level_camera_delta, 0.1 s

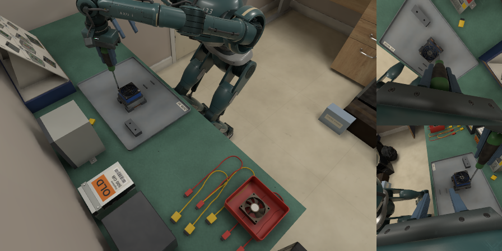R -243 548 845, 46 71 -54, -76 -1 -65, 48. L -294 557 685, -1 100 -1, -96 -1 29, 29. Base. Camera 778, -1 82 58, 100 1 0

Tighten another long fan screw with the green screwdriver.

R500500500 L500503500500561500471 B500500500
